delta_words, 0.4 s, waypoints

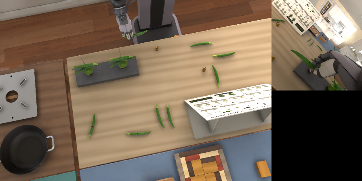R -58 917 560, 8 100 -4, 20 -6 -98, 7, tips 13 30 104, 19 49 105, 6 49 105, -9 36 47. Base. Camera 1109, -3 95 31, 100 3 0

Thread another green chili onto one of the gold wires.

R left 54 up 57 near 73 ccw 6 close 7t502514495i499493498m499494497r500500500 B500500500
